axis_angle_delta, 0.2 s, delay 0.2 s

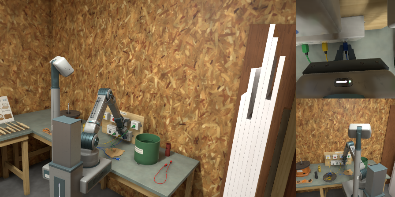R 647 25 77, 41 -9 -91, -21 -98 0, 14. Base. Camera -1053 -821 892, 91 34 -22, 37 -93 8

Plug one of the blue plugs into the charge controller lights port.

position: 1.1 -0.2 0.1; rotation: -0.12 -0.99 -0.04 0.4; gripper: 0.0
base: -0.1 0.0 0.1
